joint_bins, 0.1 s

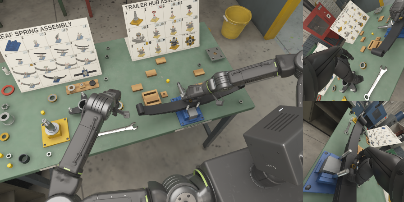R joints 105 36 -125 115 76 -22 13, 458 -29 87, 8 3 -100, 31 95 5, 8, tips 15 24 91, 15 53 92, 5 37 60, -8 35 53, -18 34 48. L joints 117 85 -105 122 90 -62 14, 452 309 233, 0 0 -100, -90 43 0, 38, tips 13 -5 104, 12 -74 105, 6 -37 62, -8 -34 55, -18 -33 50. Torso joints 706. Base. Camera 46 322 988, 45 -17 -88, -30 -95 3

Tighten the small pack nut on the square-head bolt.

128 128 128 128 128 128 128 20 125 129 128 130 127 128 128 128 128 128 128 128 128 128 128 128 128 128 128 128 128 128 119 128 128 128 128 128 128 128 128 128 128 128 128 128 128 128 128 128 128 128
